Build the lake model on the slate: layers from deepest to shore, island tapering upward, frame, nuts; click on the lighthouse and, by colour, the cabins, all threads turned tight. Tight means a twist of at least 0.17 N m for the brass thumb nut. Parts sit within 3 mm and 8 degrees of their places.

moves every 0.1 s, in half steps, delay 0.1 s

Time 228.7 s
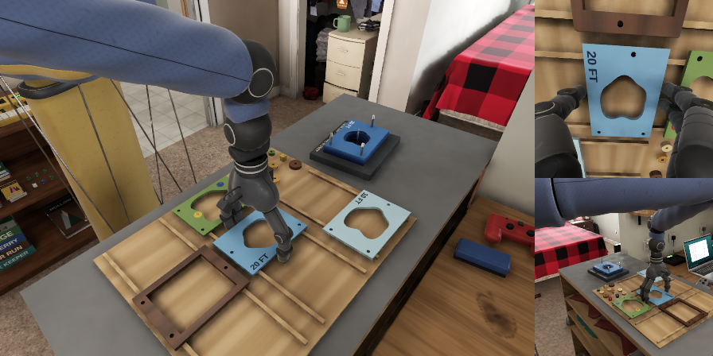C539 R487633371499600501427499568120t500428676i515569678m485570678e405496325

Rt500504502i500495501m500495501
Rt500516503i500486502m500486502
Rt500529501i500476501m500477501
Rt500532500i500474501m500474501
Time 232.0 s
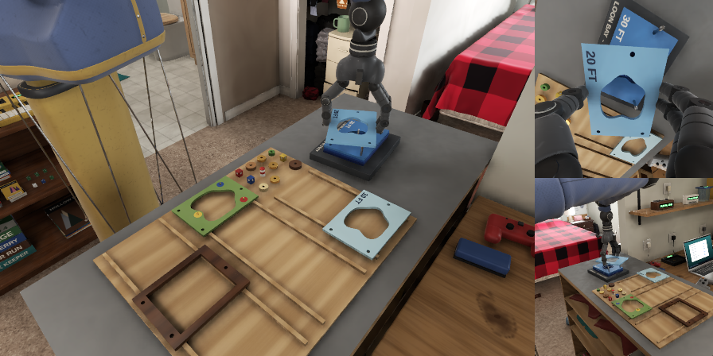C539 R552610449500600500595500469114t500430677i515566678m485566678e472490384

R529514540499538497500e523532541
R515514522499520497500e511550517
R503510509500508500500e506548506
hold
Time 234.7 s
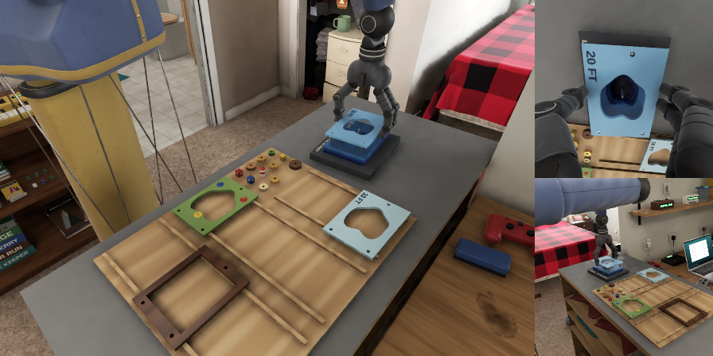C539 R559617457501600500580499440114t500430677i515566678m485566678e477504392

R499524502
R499528502
R499526502
R497518501t500525500i500480500m500480500
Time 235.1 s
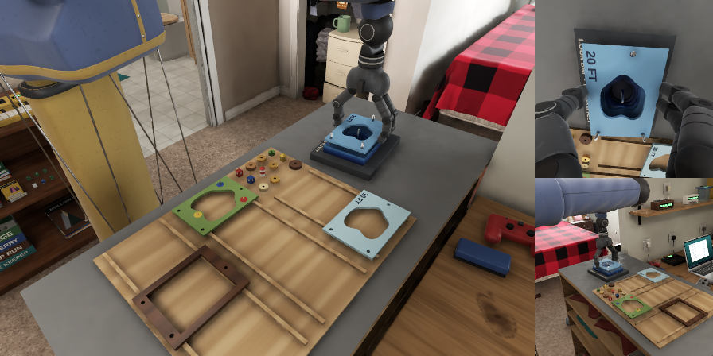C539 R559623457500600500580500441114t500430677i515566678m485566678e477508393

R497508501t500508501i500493501m500493501
Rt500499500i500501500m500501500
Rt500498500i500502500m500502500
Rt500498500i500503500m500503500
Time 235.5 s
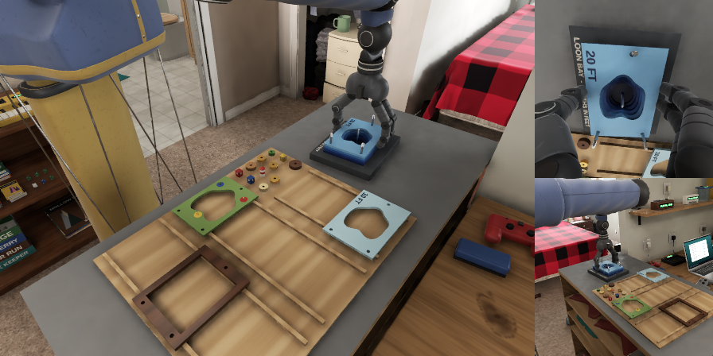C539 R559625457500600500580500441116t500428677i515567678m485567678e477509393

Rt500497500i500504500m500504500
Rt500495500i500506500m500506500
Rt500497500
Rt500499500
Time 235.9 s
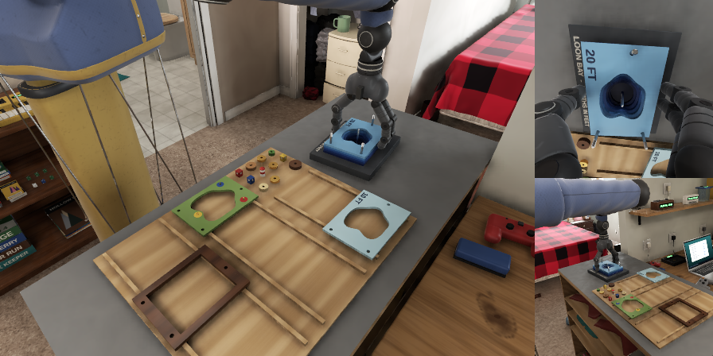C539 R559625457500600500580500441127t500423677i515573678m485573678e477509393

Rt500501500
hold
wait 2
R499482504
R498462503e505472503
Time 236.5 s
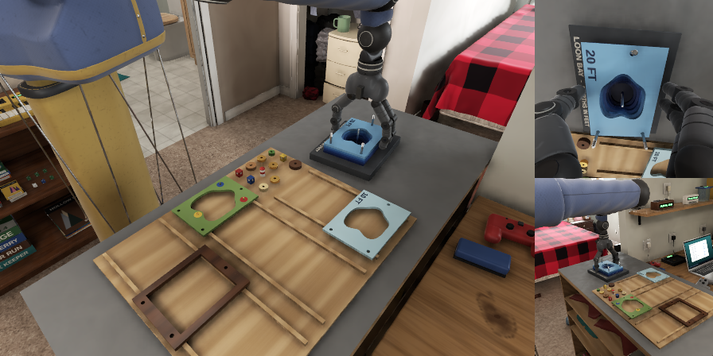C539 R559625457500600500580500441128t500424677i515574678m485574678e477509393

R498436499498496499500
R497422491498488499500e498422496
R493432474500468500500e492418490
R492454457500448500500e485420483
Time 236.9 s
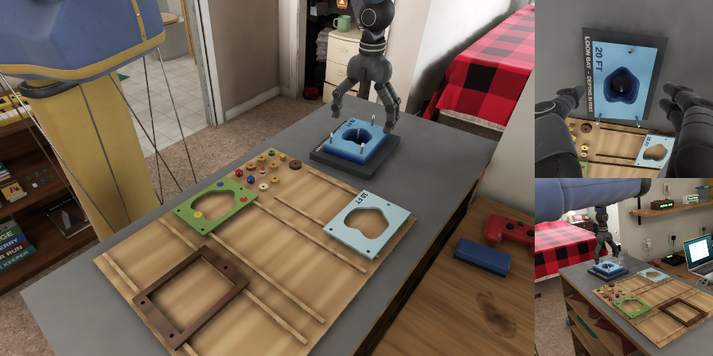C539 R559611455502600499585498447128t500424677i515574678m485574678e476498391

R490482446500438500500e483442479
R492488442500434500500e482458476
R489500440499432502500e481478474
R488498442500432500500
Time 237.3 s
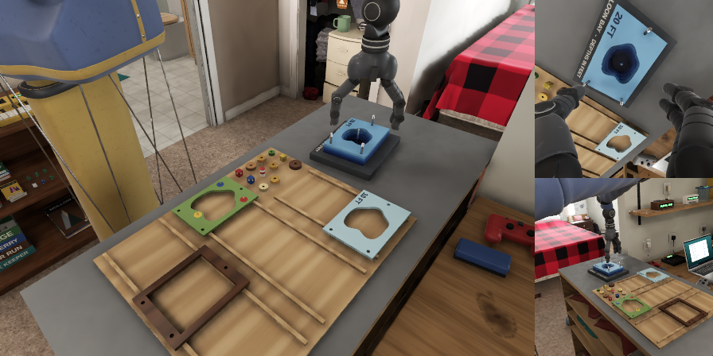C539 R557608443501600500600499492128t500424677i515574678m485574678e472483386

R488496442500432500500
R489496440500432500500
R491498441500432500500
R490498443498434499500
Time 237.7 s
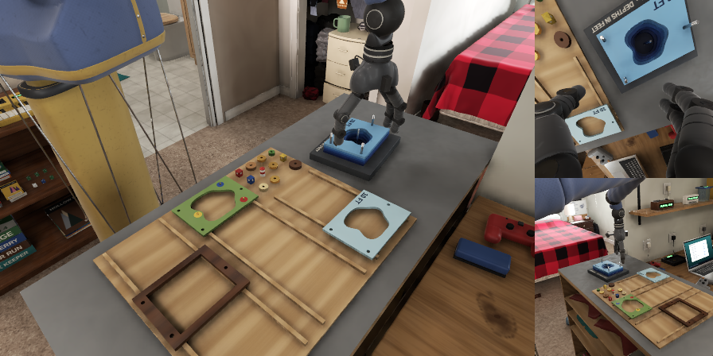C539 R554608429501600501590499543128t500424677i515574678m485574678e467478379

R488496442497434501500
R488498442497432501500
R490496443500432500500e486478488
R490496443500432500500e483490482
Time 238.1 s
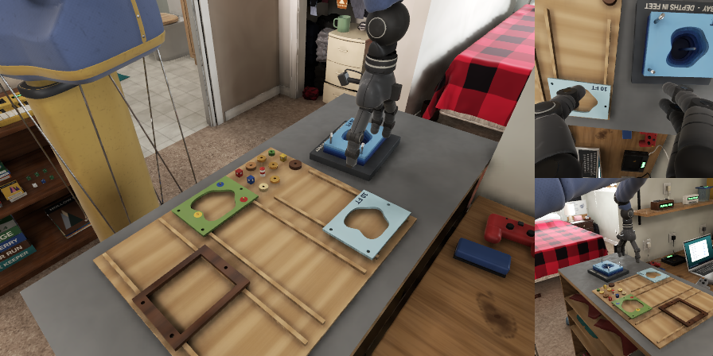C539 R552608416501600501557499582128t500424677i515574678m485574678e462473374

R489496440498432499500e483506475
R489498440498432499500e481508474
R489498440498432499500e483516472
R490498443498434499500e483514475
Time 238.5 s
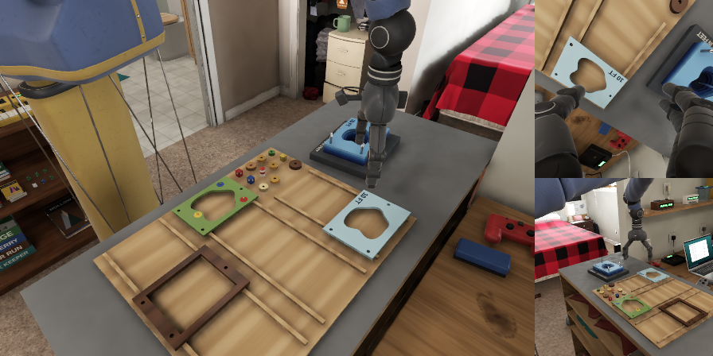C539 R550608402500600501508499600128t500424677i515574678m485574678e457471368

R489496440500432500500e483516475
R490498443499432502500e483522475
R489512440497432501500e486534474
R490528446498436499500e492536480
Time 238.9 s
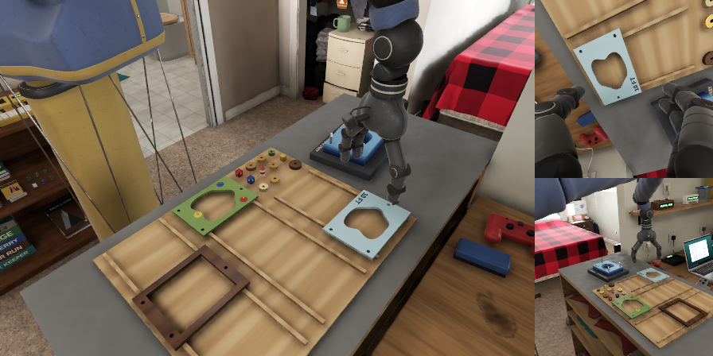C539 R548608389499600502457498590128t500424677i515574678m485574678e452473362

R490554453498446499500e494558480
R494570470498462499500
R494564487500480500500
R498540499498492499500
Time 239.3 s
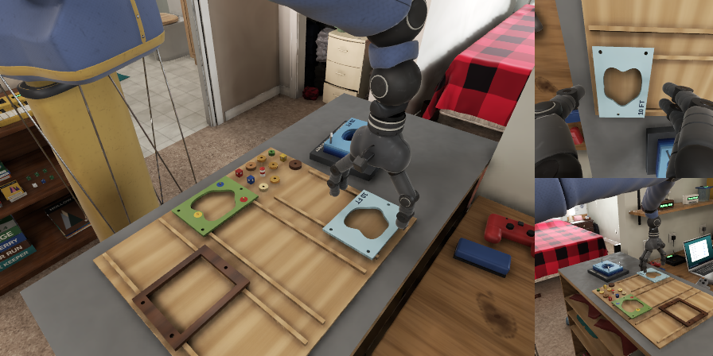C539 R546622379499600502427498569128t500424677i515574678m485574678e451485358

R499516502
hold
hold
hold
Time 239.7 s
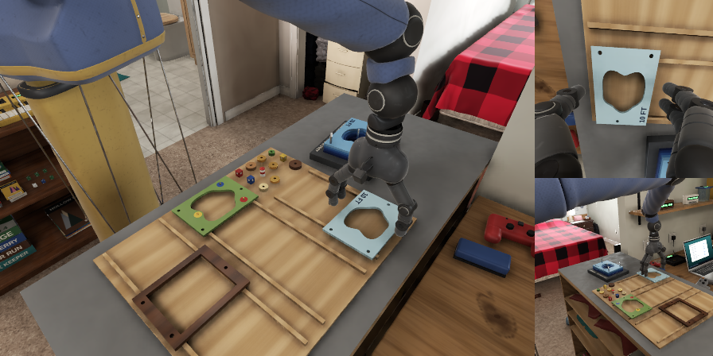C539 R546625379499600501427499568128t500424677i515574678m485574678e451486357

R498510503
R499520504
R501526503
R499528502
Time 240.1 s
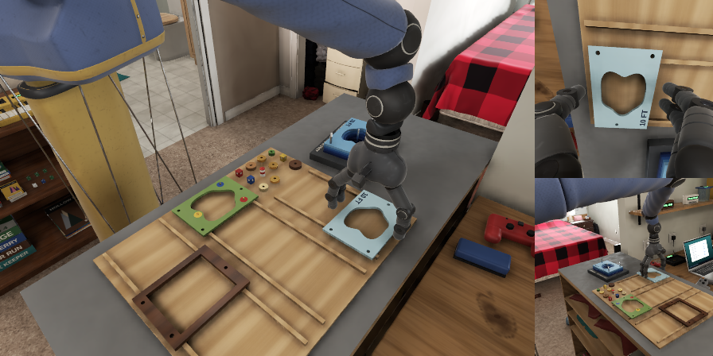C539 R546628379499600501427499568128t500424677i515574678m485574678e452488358

R498524503500498500500
R498516503t500505500i500496500m500496500
R498508503t500513500i500488500m500488500
Ri500488500
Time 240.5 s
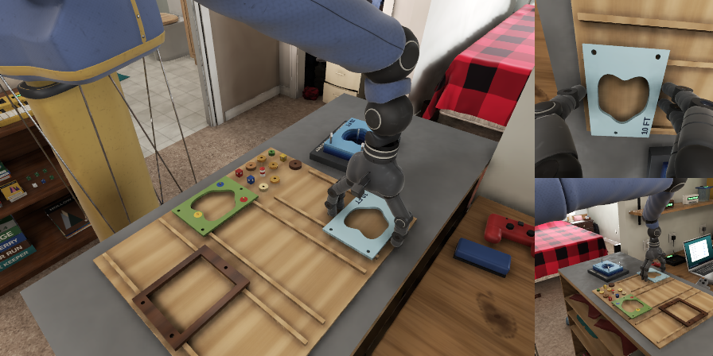C539 R546633379499600501426498568124t500426677i515573678m485572678e453492358

Rt500502500i500499500m500500501
Rt500509502i500493502m500493502
Rt500522502i500484502m500484502
R499498502t500531500i500475501m500476501
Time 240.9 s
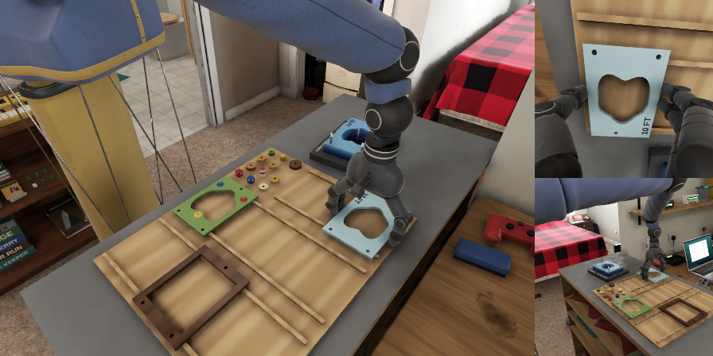C539 R546633379499600501426498568116t500430677i515569678m485569679e453492358

R499488502
R499470502t500532499i500473500m500473500
R500440507
R501418517
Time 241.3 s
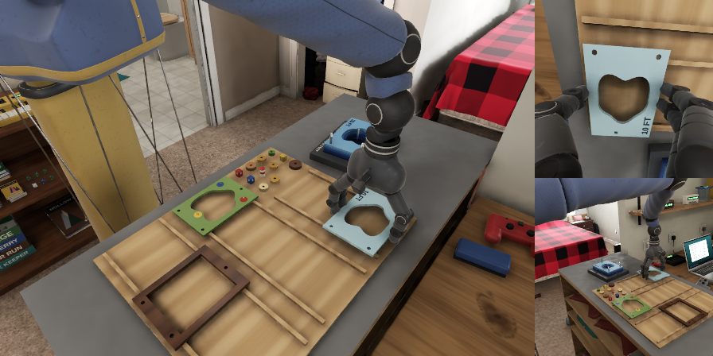C539 R546629379499600501426499568114t500431677i515567678m485567679e452490358

R503412540e502452511
R505424565500498500500e515458524
R511448593500496500500e530472539
R513470611499494502500e540490548
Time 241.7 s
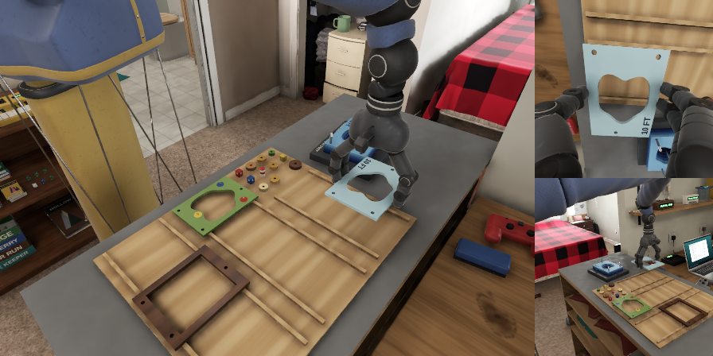C539 R547612389500600501426500567114t500431677i515567678m485567679e452479359

R513488619501494503500e545506551
R514496621502494501500e546510554
R513498623500494500500e547510560
R511496625500494500500e546512561
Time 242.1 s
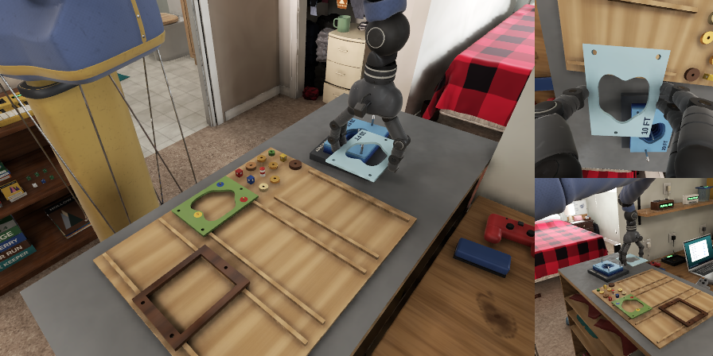C539 R551610418499600500422499563114t500431677i515567678m485567679e463478373

R511496625e547512567
R514498621501496498500e546514568
R514502610501494498500e541514565
R509506592
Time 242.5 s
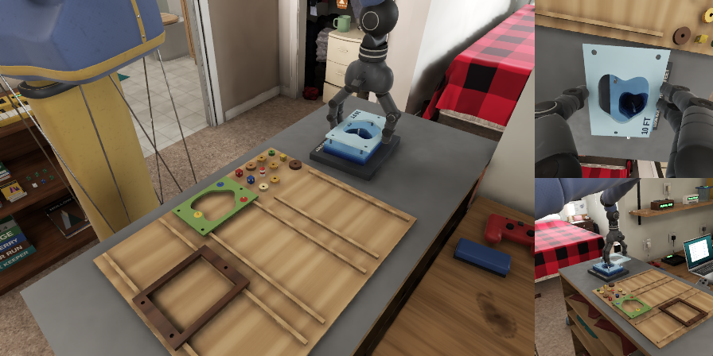C539 R554611444499600500420499560114t500431677i515567678m485567679e472479387

R506512564502498501500
R502516533502498501500
hold
R498500503
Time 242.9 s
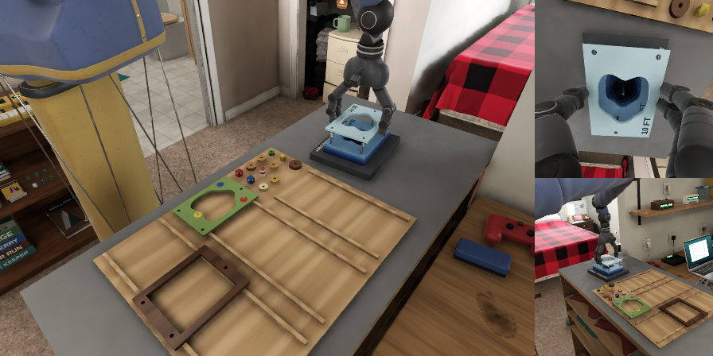C539 R555614453498600501419498559114t500431677i515567678m485567679e476482393

hold
hold
hold
R499502502
R499504502
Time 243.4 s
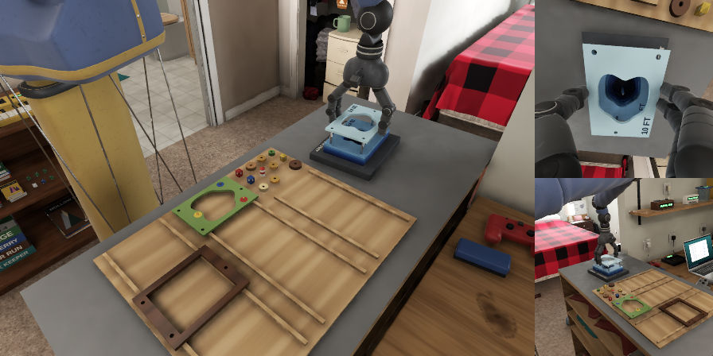C539 R555614453499600501419498559114t500431677i515567678m485567679e476482393

R499506502
R499504502
R498504503498500499500
R498504503
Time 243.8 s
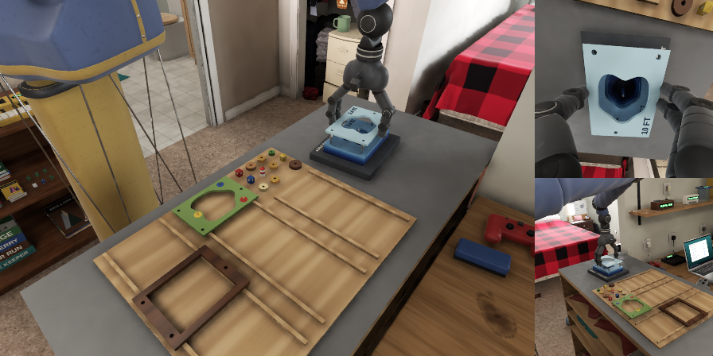C539 R555615453499600501419498559114t500431677i515567678m485567679e476483393

R498504503
R499502502
R499500502
hold
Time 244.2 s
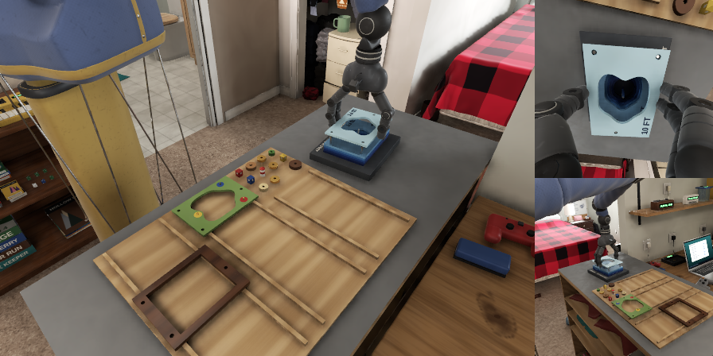C539 R555617453499600501419499559114t500431677i515567678m485567679e476484393

hold
R499510504
R499524504
R499528502
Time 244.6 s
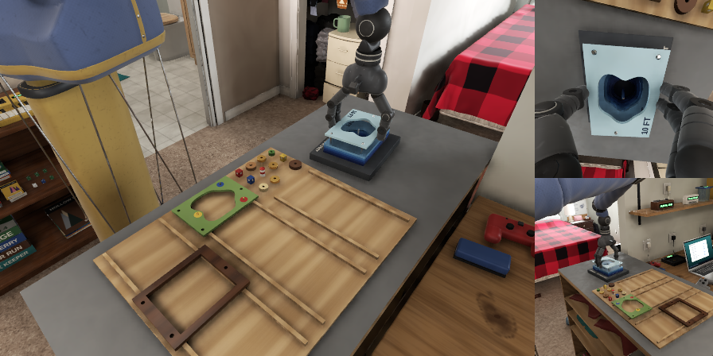C539 R555620453499600501419499559114t500431677i515567678m485567679e477486394

R499524502t500525500i500481501m500481501
R499514502t500508501i500493501m500494501
Rt500499500i500501500m500501500
Rt500498500i500502500m500502500
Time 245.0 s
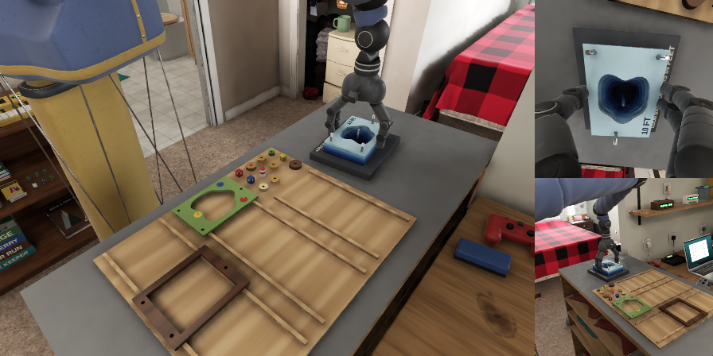C539 R555624453499600501419499559115t500430677i515568678m485568679e477489394

Rt500497500i500503500m500503500
Rt500497500i500504500m500504500
Rt500495500i500505500m500505500
Ri500503500m500503500
Rt500498500
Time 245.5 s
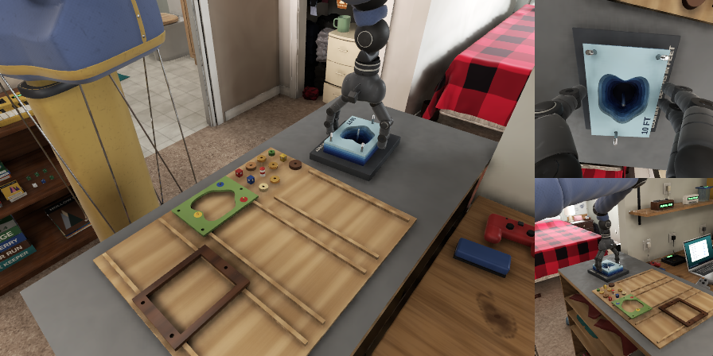C539 R555623453499600501419499559128t500424677i515574678m485574679e477489394

Rm500501499
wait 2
R498484503
R498466503
R493440500
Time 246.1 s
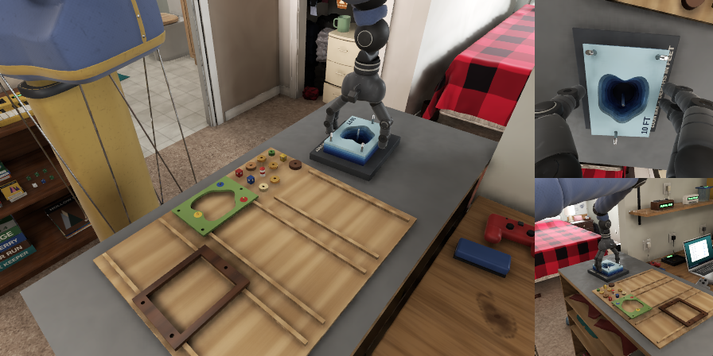C539 R555621453499600501419499559129t500423677i515574678m485575678e477487393

R483426493e483452482
R458438477e471456460
R431462462500502500500e460470438
R411482446502504501500
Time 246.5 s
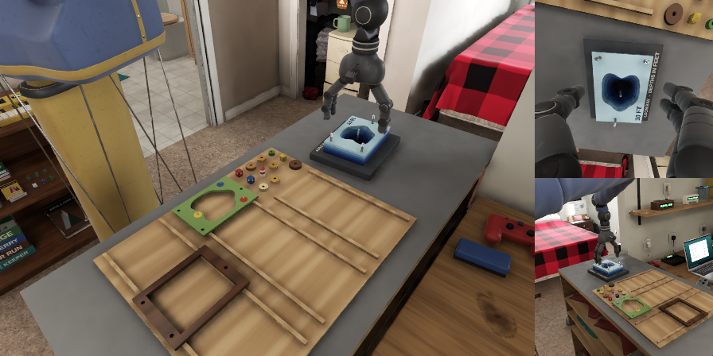C539 R551610450500600500419500559129t500423677i515574678m485575678e472478388

R398492440501504503500
R392498439499504502500
R391500440499504502500e432492417
R392498441501504503500e429490422
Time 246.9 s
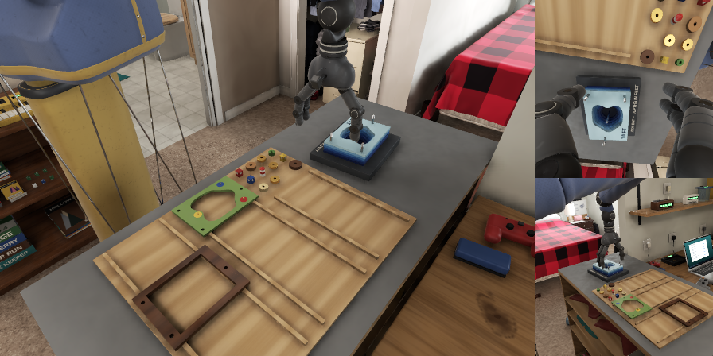C539 R529607437500600501421500561129t500423677i515574678m485575678e458475368

R394498440501504503500
R393500437501504503500
R393500437501504503500
R392498439499504502500e412496433
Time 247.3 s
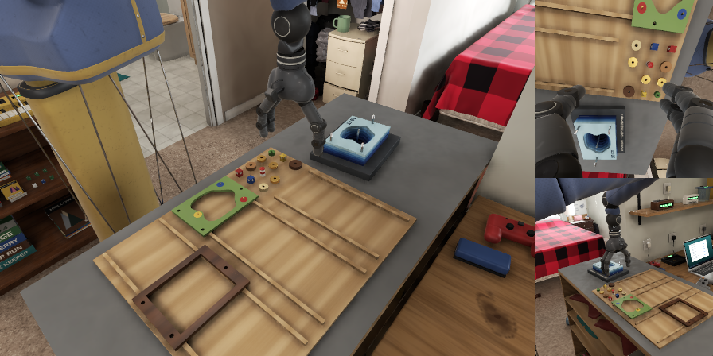C539 R502607422500600501423499564129t500423677i515574678m485575678e436473346

R390498438499504502500e407496437
R392498439499504502500e398504433
R394502440501504503500e396510439
R400514441501504503500e401518447
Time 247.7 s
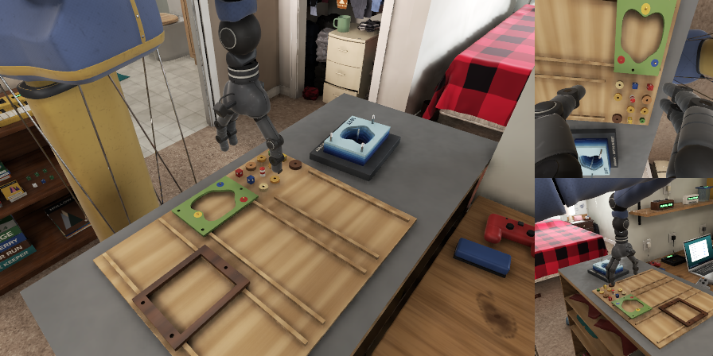C539 R481608410500600501425500566129t500423677i515574678m485575678e419473335

R411532449499504502500e414530456
R435556464e444544468
R461570479499502502500
R482558491e487560487
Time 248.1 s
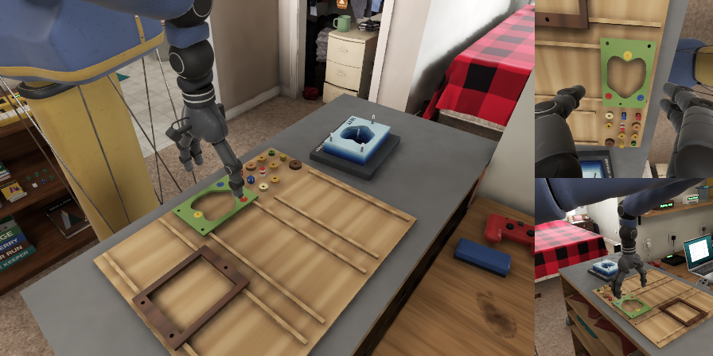C539 R462615398500600501427499568129t500423677i515574678m485575678e401478325

R493538500e485556486
R496516502e490540493
hold
hold
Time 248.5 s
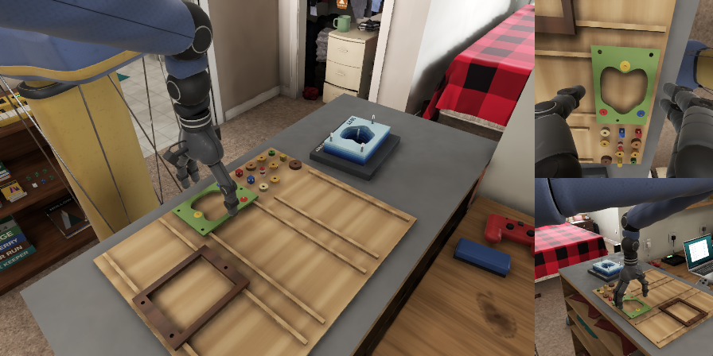C539 R460625397499600501427499568129t500423677i515574678m485575678e399489323

hold
hold
hold
R499508502
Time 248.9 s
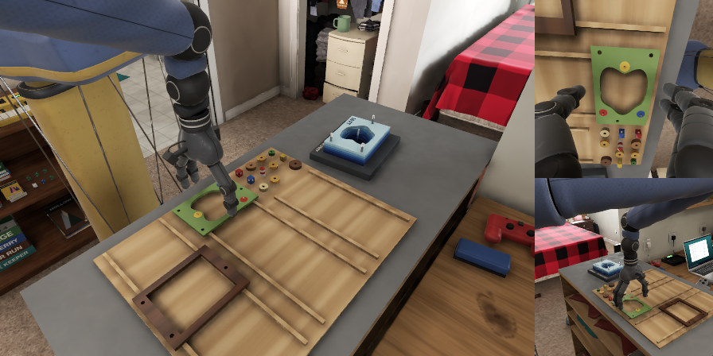C539 R460625397499600501427499568129t500423677i515574678m485575678e399489323

R498520503
R498528503500498500500
R498530503
R498526503
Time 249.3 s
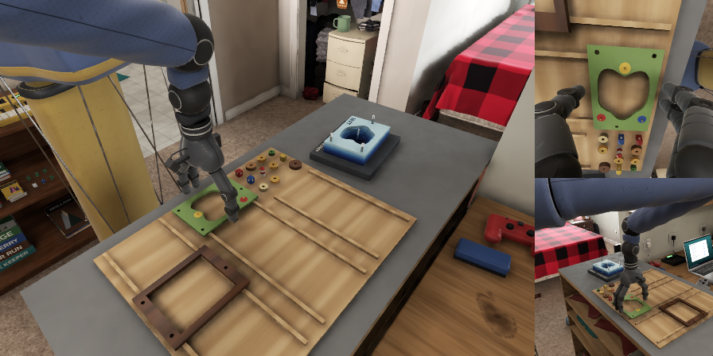C539 R460630397499600501427498568129t500423677i515574678m485575678e400492323

R499518502t500504499i500497499m500495500
R499508502t500512499i500489499m500487500
R498502503t500512500i500489500
Rt500511500i500500501m500499500
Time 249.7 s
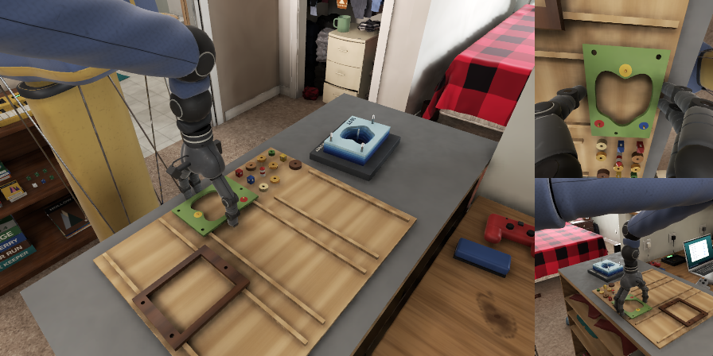C539 R460633397500600501426499568120t500428676i515570678m485570678e401495323

Rt500508502i500491501m500491501
Rt500519503i500481502m500481502
R499498502t500529501i500472500m500472501
R499486502
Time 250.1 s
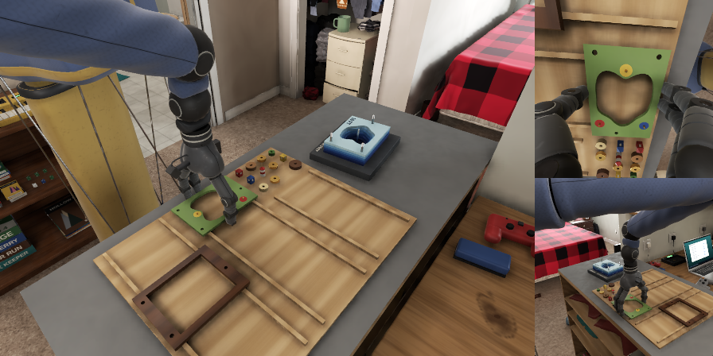C539 R459633397500600500426500568115t500431677i515569678m485569678e401495323

R502468501t500530499i500471500m500471500e491480499
R507436504t500531499e492458502
R516412513i500473500e494446501
R536410529e522448514
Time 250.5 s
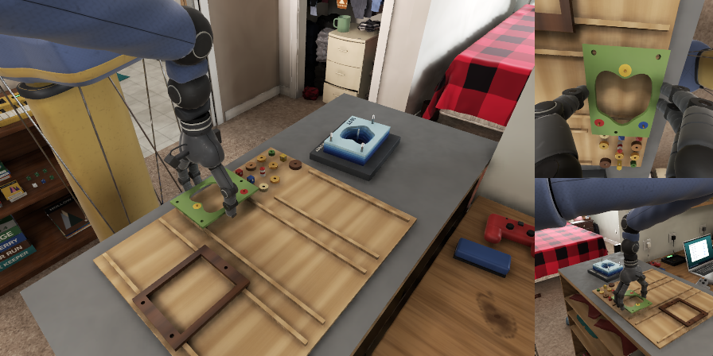C539 R461624397500600501426499568114t500431677i515567678m485567678e400490323

R562426543499498502500e553456525
R588452555499496502500e586472544
R606476565500496500500e602482555
R608492569500496500500
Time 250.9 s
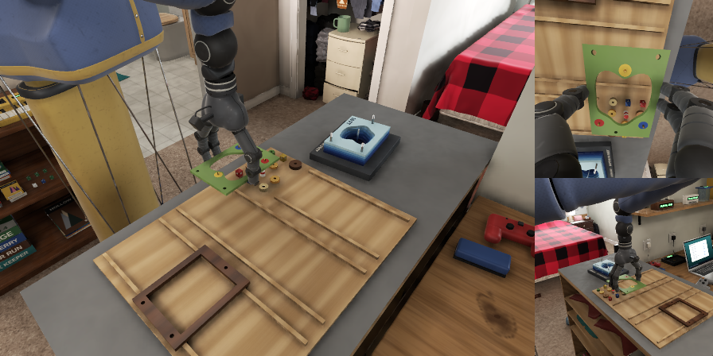C539 R479610409499600501425499566114t500431677i515567678m485567678e418479333

R608494569500496500500
R608496569501496498500
R608498569499496497500e591506569
R608498569499496497500e589506575
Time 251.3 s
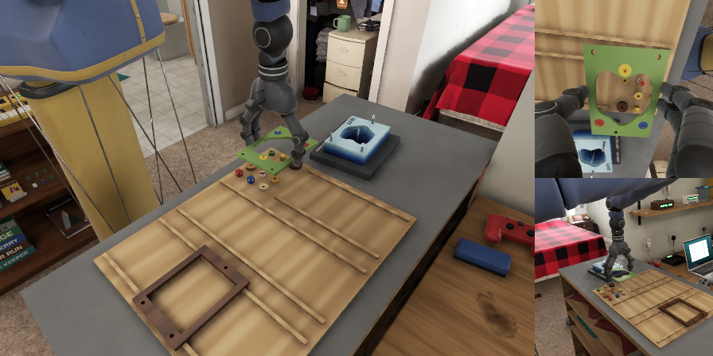C539 R504610423498600501423498564114t500431677i515567678m485567678e441480349

R608496569499496497500e582508575
R609496567499496497500e579510580
R609498567501496498500e577512587
R606498567501496498500
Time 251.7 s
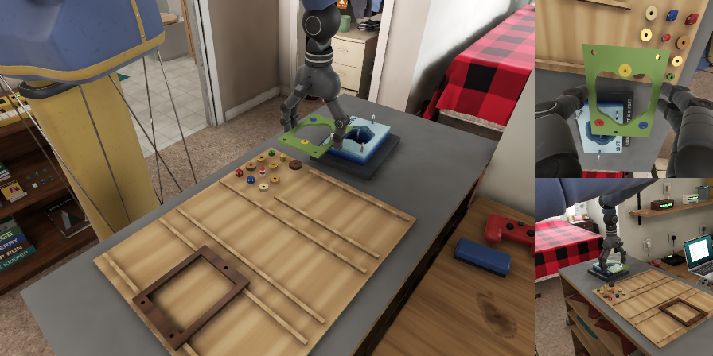C539 R526610436498600501421498562114t500431677i515567678m485567678e455480363

R608498569499496497500
R600500563
R585504553499498497500
R558512536
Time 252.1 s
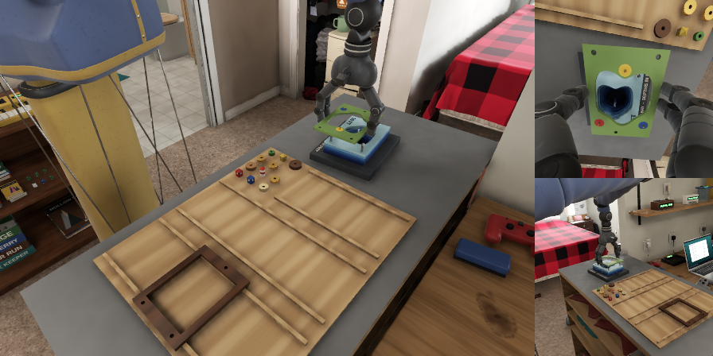C539 R551611451498600501420498560114t500431677i515567678m485567678e473484387

R530518517499498497500
R509510504
R501500503
R499498502499500497500
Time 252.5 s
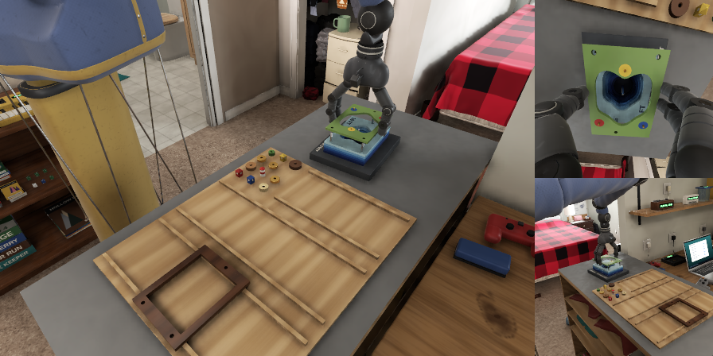C539 R555614453498600501419498559114t500431677i515567678m485567678e476486391

hold
hold
R499500502
R499504502
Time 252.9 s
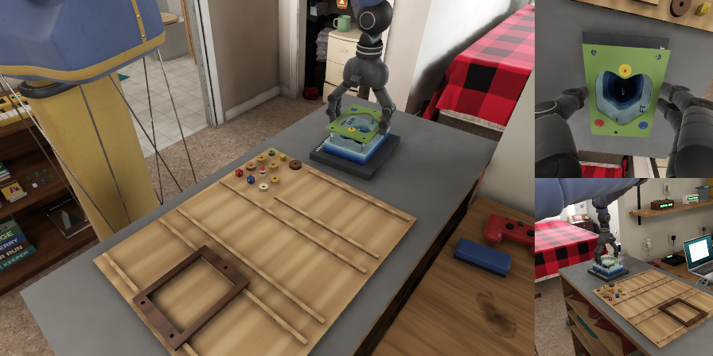C539 R555614453499600501419499559114t500431677i515567678m485567678e476487391

R499504502
R499504502
R498504503
R498504503
